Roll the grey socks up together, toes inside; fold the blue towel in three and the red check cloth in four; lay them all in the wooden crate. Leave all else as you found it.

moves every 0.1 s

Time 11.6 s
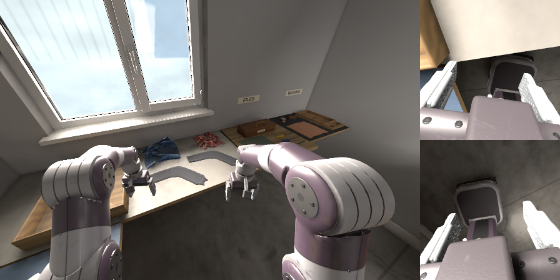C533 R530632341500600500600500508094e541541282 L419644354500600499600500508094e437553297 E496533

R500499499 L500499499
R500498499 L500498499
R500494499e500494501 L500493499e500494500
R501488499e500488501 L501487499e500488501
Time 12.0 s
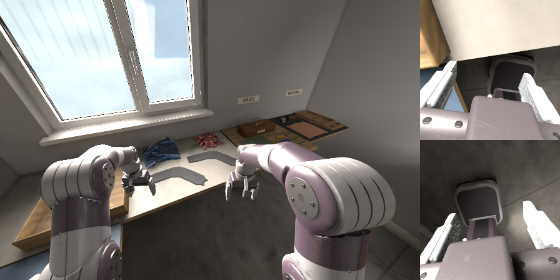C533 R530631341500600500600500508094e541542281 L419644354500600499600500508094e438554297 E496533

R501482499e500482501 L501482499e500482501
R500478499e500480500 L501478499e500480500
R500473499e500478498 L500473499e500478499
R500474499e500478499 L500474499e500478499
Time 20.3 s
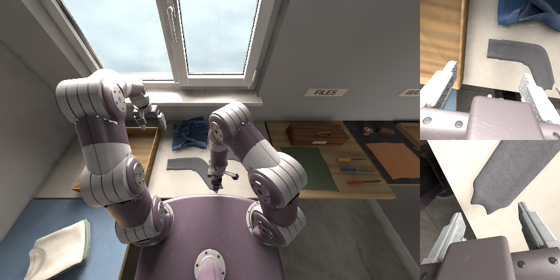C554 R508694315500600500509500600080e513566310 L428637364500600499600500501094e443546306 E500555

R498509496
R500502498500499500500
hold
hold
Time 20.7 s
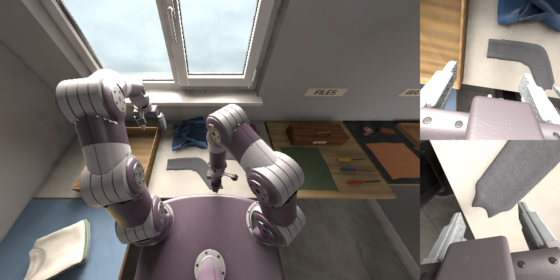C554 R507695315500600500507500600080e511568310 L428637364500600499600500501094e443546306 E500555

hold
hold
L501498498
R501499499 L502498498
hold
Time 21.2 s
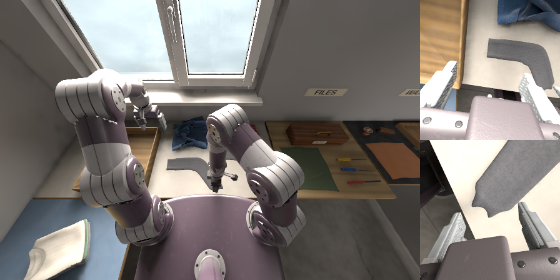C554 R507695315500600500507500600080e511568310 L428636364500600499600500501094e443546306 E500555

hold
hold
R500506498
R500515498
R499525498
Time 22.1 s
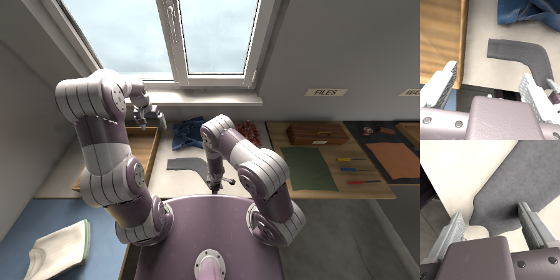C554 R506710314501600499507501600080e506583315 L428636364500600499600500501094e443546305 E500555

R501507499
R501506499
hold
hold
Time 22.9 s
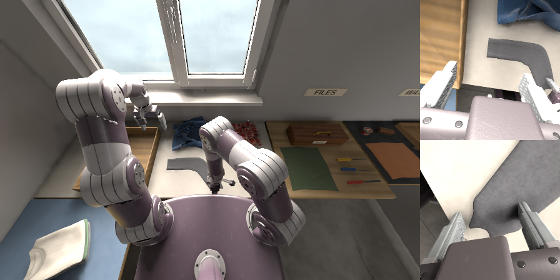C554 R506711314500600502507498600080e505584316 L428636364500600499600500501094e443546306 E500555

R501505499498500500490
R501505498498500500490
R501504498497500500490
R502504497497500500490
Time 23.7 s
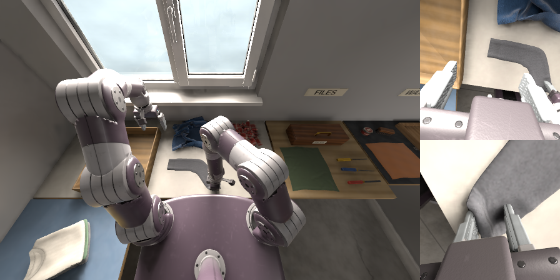C554 R506711314500600502507498600041e506584315 L428636364500600499600500501094e443546306 E500555

R502503496498500500490
R503503497498500500490
R503504497498500500490
R502504497498500500490
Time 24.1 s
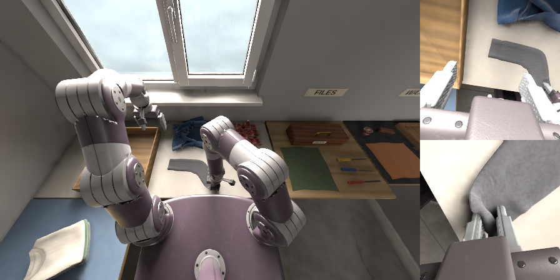C554 R506711314499600501507499600022e506584315 L428636364500600499600500501094e443546306 E500555

R502504497499500499490
R502504497499500499490
R502504497498500500494
R502504497498500500495
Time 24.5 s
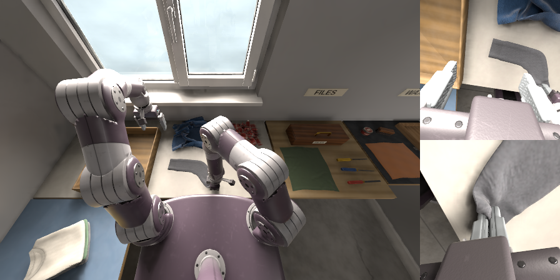C554 R506711314500600501507499600006e506584315 L428636364500600499600500501094e443546306 E500555

hold
hold
R502500498
R501496500
R497488507500500500490
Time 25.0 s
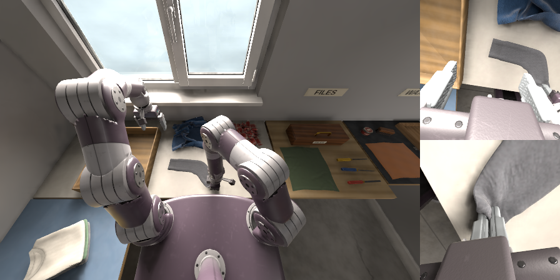C554 R506710314500600500507500600006e506583315 L428636364500600499600500501094e443546306 E500555

R494480513
R491473518e505475500 Le500501501
R488468524
R487464531500499500500
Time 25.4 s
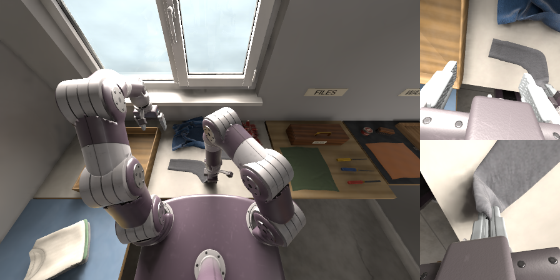C554 R502699322500600500507500600006e509573314 L428636364500600499600500501094e443546306 E500555

R486463536500498500500
R488463538500497500500
R491463541500496500500
R495464542500494500500
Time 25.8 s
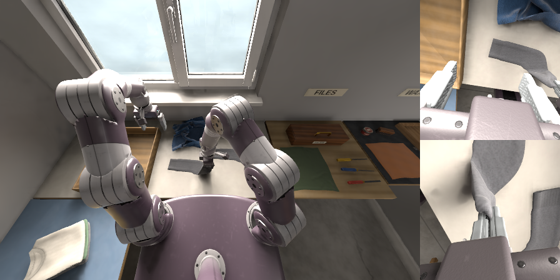C554 R496683339500600500502500600006e514563314 L428637364500600499600500501094e443546306 E500555

R497465543500493500500
R501466542501493500500
R505467541501492500500
R511469539502492500500
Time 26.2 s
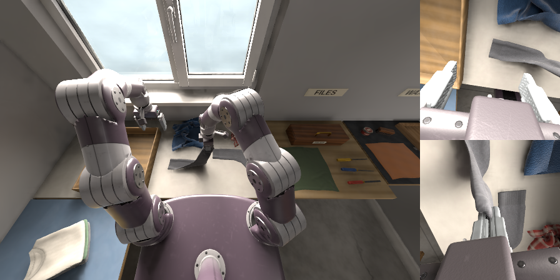C554 R496669357500600500491500600006e519560316 L428637364500600499600500501094e443546305 E500555

R518471537503492500500
R527473533505492500500
R535475530506492500500
R542479524505493500500
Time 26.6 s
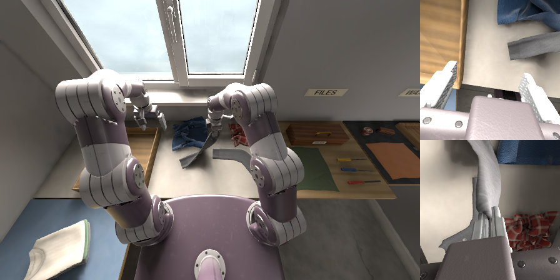C555 R506657372499600506479494598006e527557317 L428637364500600499600500501094e443546305 E500555

R548482520505494500500
R550486513504495500500
R551489507502496499500
R553493502
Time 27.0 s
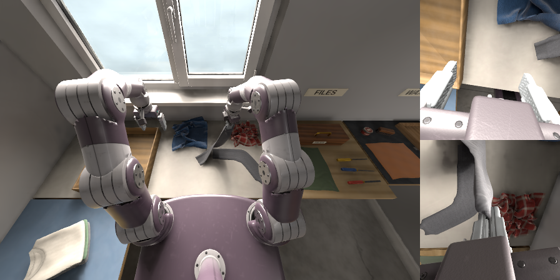C555 R527651380498599511472489595006e538554317 L428637364500600499600500501094e443546305 E500555

R553498496499500498500
R550506492497502498500
R545514490496504499500
R540524489496506499500 L500499499
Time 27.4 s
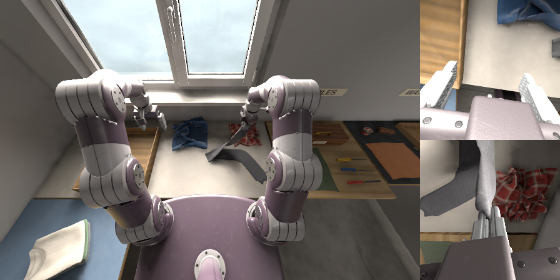C554 R548653378499600507474493596006e549554318 L428636364500600499600500501094e443546305 E500555

R533532489496509499500
R526539486496512499500
R520543482497513500500
R518544477498514500500
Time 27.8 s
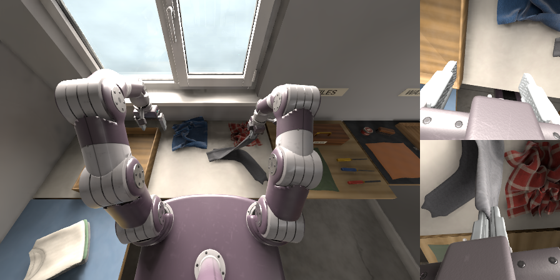C555 R560669372500600501489499599006e555562323 L428636364500600499600500501094e443546305 E500555

R517543472499515500500
R517539467500514500500
R517535465500513500500
R516531465500510500500
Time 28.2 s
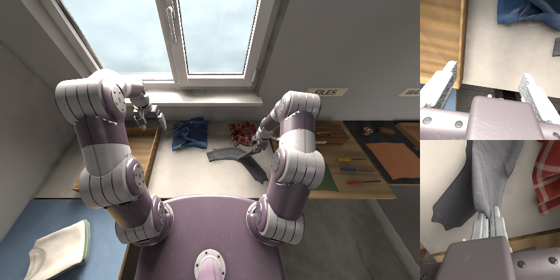C555 R568687360499600500510500599005e562568325 L428636364500600499600500501094e443546305 E500555

R514527467500508499500
R513524470500505499500
R512522471500503500500
R511519474
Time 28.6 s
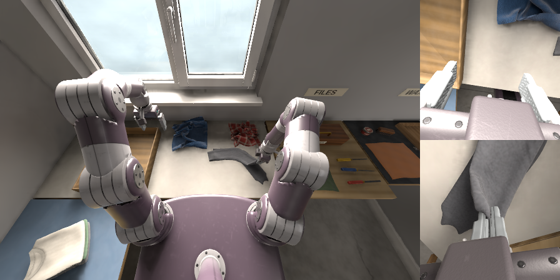C554 R574698347500600500519500598005e568574325 L428636364500600499600500501094e443546305 E500555

R511516476
R509514479
R507511484
R505507489
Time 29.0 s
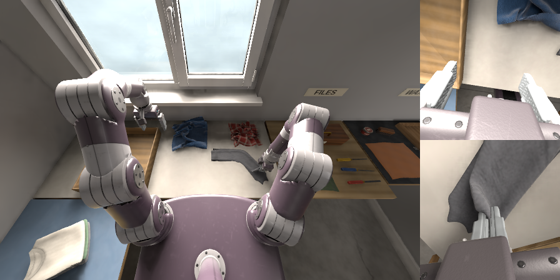C554 R578704338500600500519500598005e574579324 L428636364500600499600500501094e442546305 E500555

R503504492
R501502495
hold
hold
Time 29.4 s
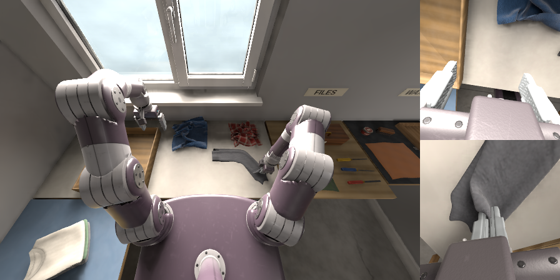C554 R579706336500600500519500598005e575580324 L428636364500600499600500501094e443546305 E500555

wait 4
R499499499
hold
hold
hold
R500499499500500500540
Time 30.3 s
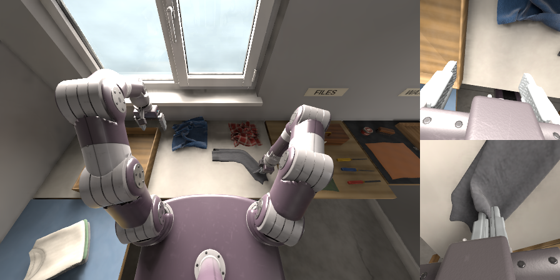C554 R579706336500600500519500598005e575580324 L428636364500600499600500501094e443546305 E500555

R500499499500500500540
R500499499500500500540
R500500499500500500540
R500500499500500500535
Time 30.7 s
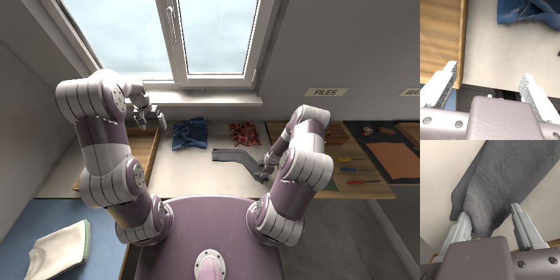C554 R579706336500600500519500598075e575580324 L428636364500600499600500501094e443546305 E500555

hold
R499499498
R498499495
R497499490
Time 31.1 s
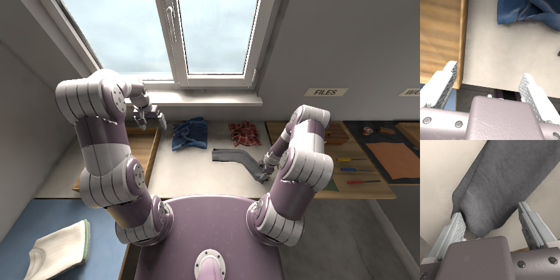C554 R579706335500600500519500598080e575580324 L428636364500600499600500501094e443546305 E500555

R496499485e502498501 Le500502501
R495498484502500499500e503496503 Le500502499
R495497484506500497500e502496501
R496494489512500493500
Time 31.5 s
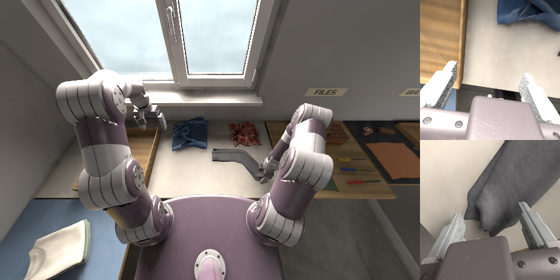C555 R577706329502600504519496598080e575579324 L428637364500600499600500501094e443546305 E500555

R498491494518500487500
R499491497517501481500
R500492499511502476500
R502496499503503472500
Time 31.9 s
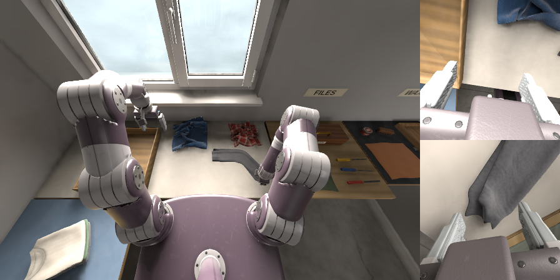C554 R577703328527593526515470594080e565581326 L428637364499600499600501501094e442547306 E500555

R503499499494504471500
R503502500487507472500
R502505500483510475500
R500508499481511480500
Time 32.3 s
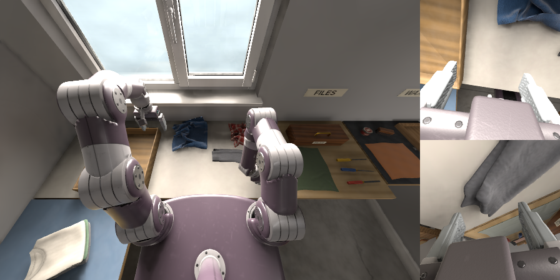C554 R579703328564576508513479597080e541591335 L428637364500600499600500501094e443547305 E500555

R499511498482511485500
R499512499488508491500
R500512499494504496500
R500510499498502498500
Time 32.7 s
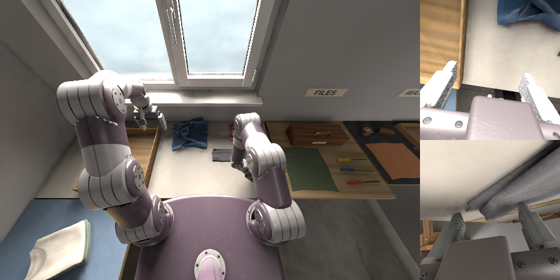C555 R579708327575565486522495597080e535602339 L428637364500600499600500501094e443547305 E500555

R500507499
R500506499
hold
hold
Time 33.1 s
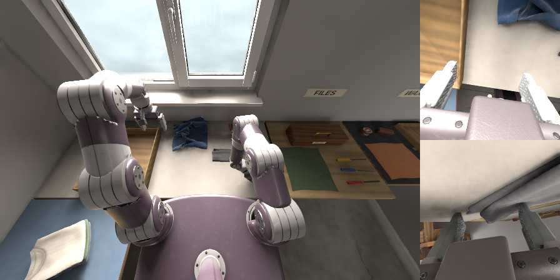C554 R579709328577563485522496597080e534604339 L428637364500600499600500501094e443547306 E500555

hold
hold
R500506499501500503460
R500506499501500503460
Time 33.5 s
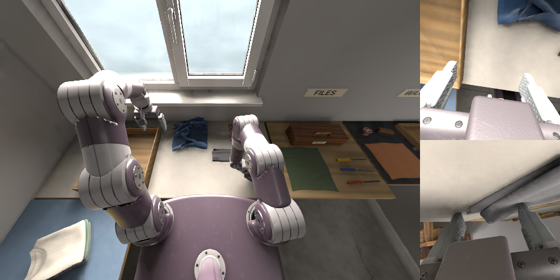C554 R579709328576563485522496597064e534604339 L428637364500600499600500501094e443547306 E500555

R500506500501500502460
R502506499500501502490
R502506498500501503490
R502506497499500503490
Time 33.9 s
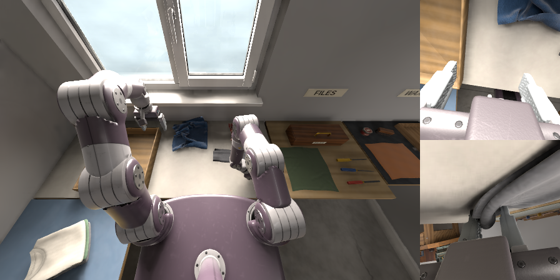C554 R578709328576563487522493597029e534603339 L428637364500600499600500501094e443547306 E500555

R501506496498500502490
R501506496498500502490
R502506496499501502490
R502506496499501503490
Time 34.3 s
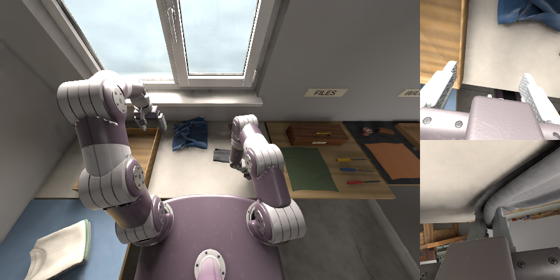C554 R578709328577563486522494597012e534603339 L428637364500600499600500501094e443547306 E500555

R502506496499500503494
R502506496499500502494
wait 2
R502507497
hold
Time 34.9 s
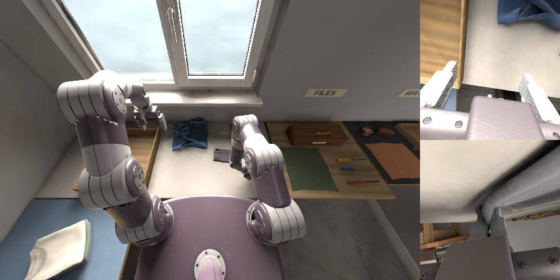C554 R578709328577563486522494597008e534603339 L428637364500600499600500501094e443547306 E500555

hold
hold
R502506497
R502505497
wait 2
R502500497
R500494499500498502500
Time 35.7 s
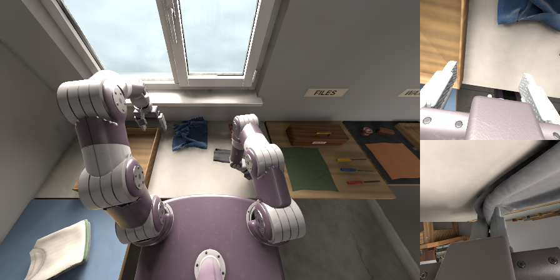C554 R578708328576563486522495597007e534603339 L428637364500600499600500501094e443547305 E500555

R496482508501492499500
R490471519502485496500
R482464530503477494500
R476461539504470492500
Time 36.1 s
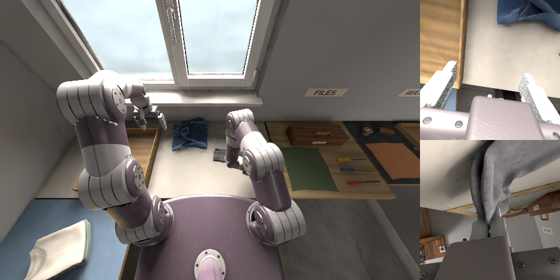C554 R572695338580559510495491599007e527594336 L428637364500600499600500501094e443547305 E500555

R472459543506467491500
R470458542508467491500
R467456540510469493500
R466455537511472495500
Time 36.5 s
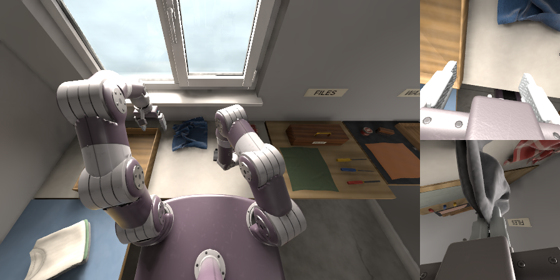C554 R559677355572546552450483585007e517583328 L428637364500600499600500501094e443547305 E500555

R464454536512473495500
R464454534512474496500
R463453534513473497500
R462454533513474498500
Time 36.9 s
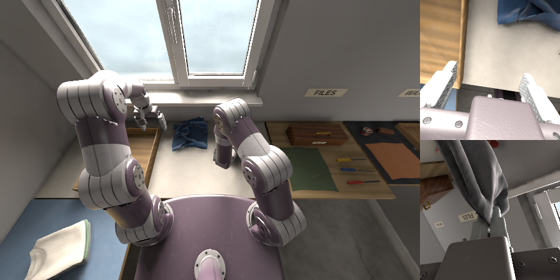C554 R543658370548531582421474556007e515572322 L428637364500600499600500501094e443547305 E500555

R461455533514475501500
R460456532514476503500
R459455532514476505500
R458455532514477507500
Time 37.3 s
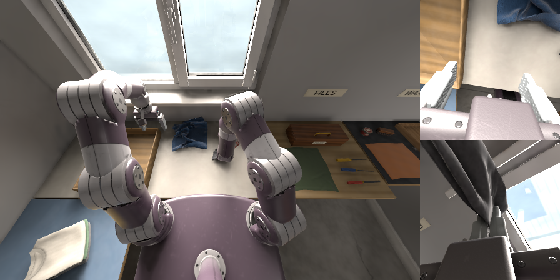C554 R525639384516515598410462521007e520564318 L428637364500600499600500501094e443547305 E500555

R458456531514477508500
R458457529513477508500
R458457529512479510500
R457458529511480512500
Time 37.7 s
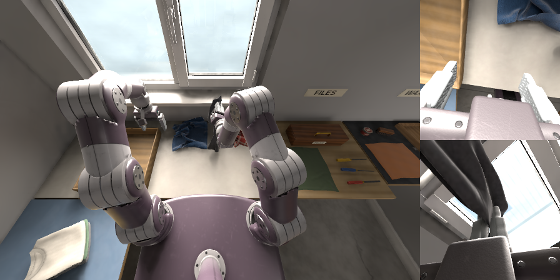C554 R506621397485497599415449486007e525559317 L428637364500600499600500501094e443547305 E500555

R457461527510482514500
R458463525508483516500
R465468521503484522500
R475473515498486529500
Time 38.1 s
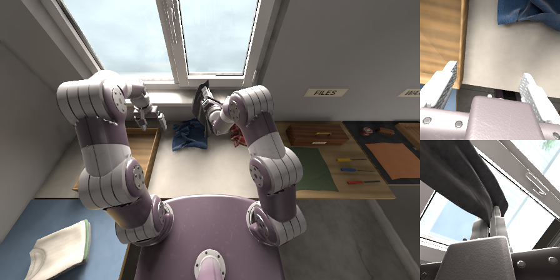C555 R490608407466482592438430464007e525560318 L428637364500600499600500501094e443547305 E500555

R486480508492487537500
R495485503486488543500
R499488501483489545500
R500489501483490545500
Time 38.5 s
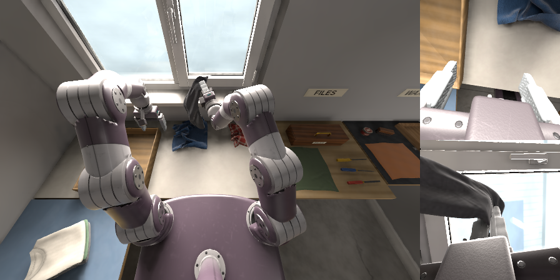C554 R487602409463479591498403477007e525559318 L428637364500600499600500501094e443547305 E500555

R500489501482490545500
R500490500482489546500
R500489500482490546500
R501489500482490546500
